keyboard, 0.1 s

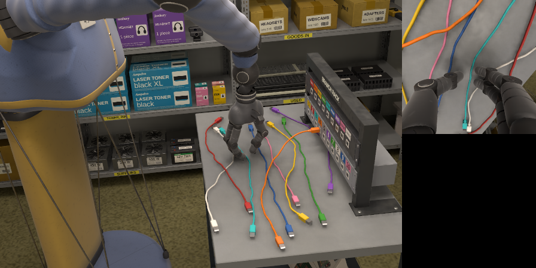R 88 779 1270, -1 100 3, -91 0 -41, 22, tips 0 -23 176, 15 22 178, -15 21 178. Base. Camera 802, -3 49 87, 100 7 0

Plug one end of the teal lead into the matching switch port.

> a3 w6
